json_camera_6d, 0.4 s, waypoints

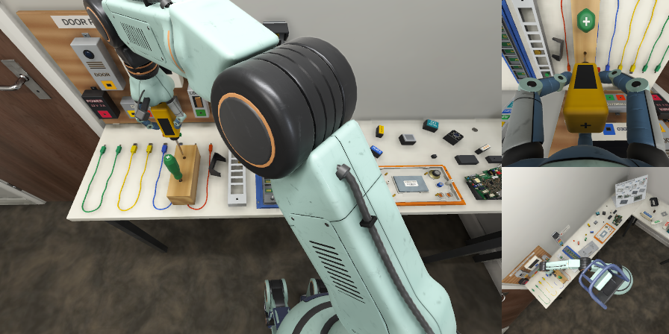R -218 -123 583, -1 49 87, -88 -42 22, 40, tips 0 -29 145, 26 14 145, -22 12 145. Base. Camera 682, 0 -52 -85
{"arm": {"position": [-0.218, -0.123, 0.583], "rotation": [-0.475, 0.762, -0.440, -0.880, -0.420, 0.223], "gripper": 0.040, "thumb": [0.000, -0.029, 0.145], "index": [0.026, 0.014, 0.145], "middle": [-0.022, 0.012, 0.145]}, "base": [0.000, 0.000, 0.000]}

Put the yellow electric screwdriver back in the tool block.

{"arm": {"position": [-0.218, -0.110, 0.604], "rotation": [-0.476, 0.761, -0.441, -0.880, -0.420, 0.224], "gripper": 0.025, "thumb": [0.001, 0.000, 0.130], "index": [-0.005, -0.015, 0.119], "middle": [-0.005, 0.002, 0.137]}, "base": [0.000, 0.000, 0.000]}
